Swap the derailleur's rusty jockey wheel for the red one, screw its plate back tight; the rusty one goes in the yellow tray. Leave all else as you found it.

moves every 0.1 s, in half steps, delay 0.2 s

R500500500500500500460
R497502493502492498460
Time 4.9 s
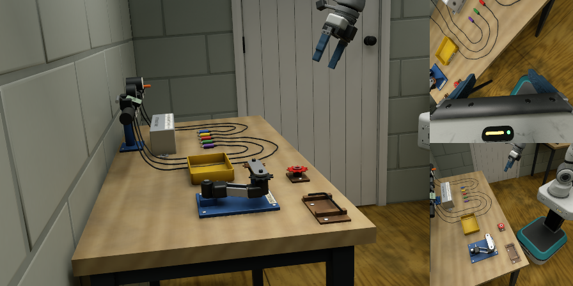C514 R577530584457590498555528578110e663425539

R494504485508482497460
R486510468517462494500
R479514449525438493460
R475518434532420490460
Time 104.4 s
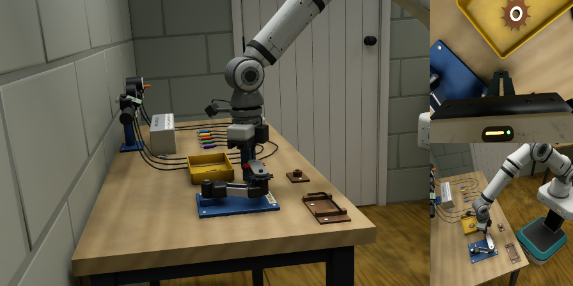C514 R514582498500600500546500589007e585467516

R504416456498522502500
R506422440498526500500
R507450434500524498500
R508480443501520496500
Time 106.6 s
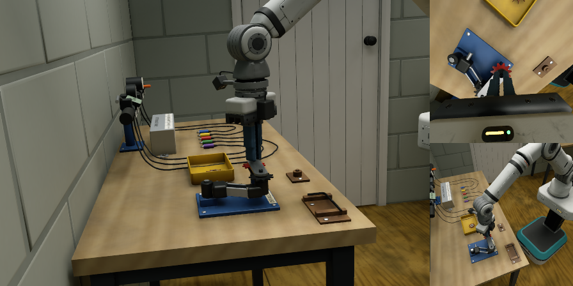C514 R516566481500600500567500574007e592462509

hold
hold
hold
hold
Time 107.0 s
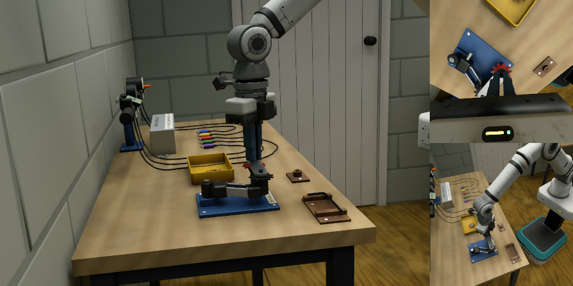C514 R515566481500600500567500574007e592462509

R500500500500544500500
R500500500498590500500
R500500500498610500500
R500500500500612500500
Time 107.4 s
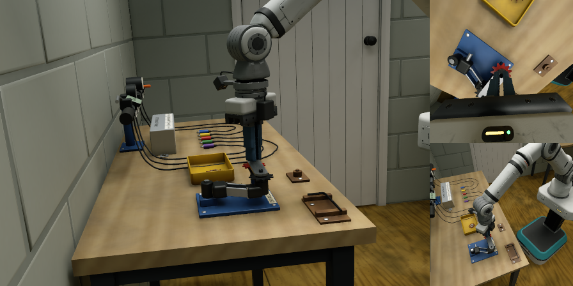C514 R515566481500600500575500566007e592462509

R500500500500612500500
R500500500498612500500
R500500500498610500500
R500500500500610500500
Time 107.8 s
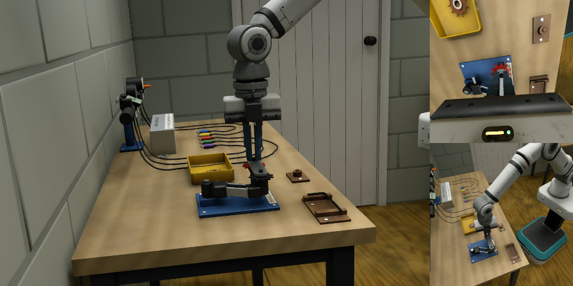C514 R515566481500600501600500491007e592462509

R500500500500612500500
R500500500500612500500
R500500500498612502500
R500500500498612502500
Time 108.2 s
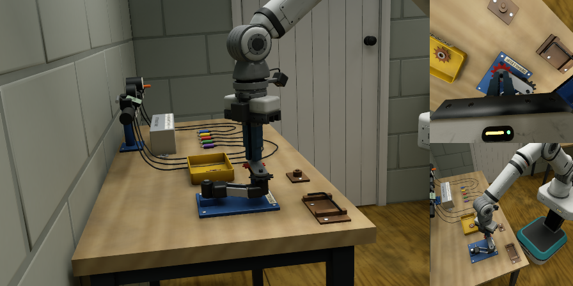C514 R515566481500600501562501422007e592462509

R500500500498612500500
R500500500498612500500
R500502500498612500500
R500502500498612500500
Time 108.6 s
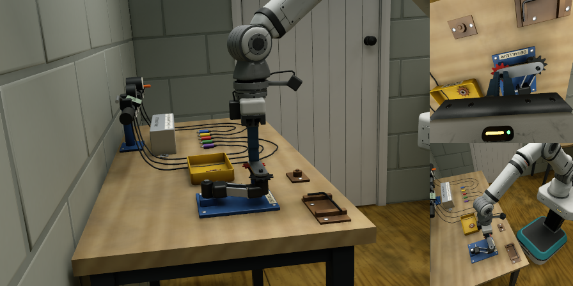C514 R515566481500600501486500401007e592462509

R500502500498612500500
R500502500500610500500
R500502500500610500500
R500502500498612500500
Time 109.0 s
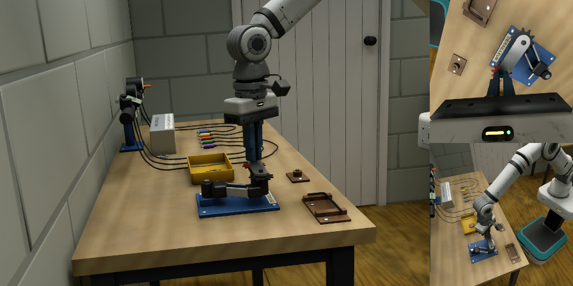C514 R515566481500600500418500443007e592462509

R500502500498612500500
R500502500498612500500
R502502500500612500500
R502502500500604500510
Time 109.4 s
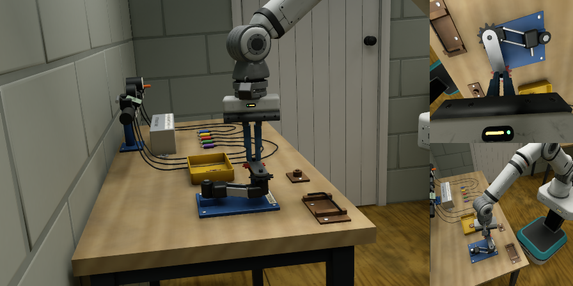C514 R515566481500600500402500520007e592462509

R502502500500566500507
R502502500500526500500
hold
hold
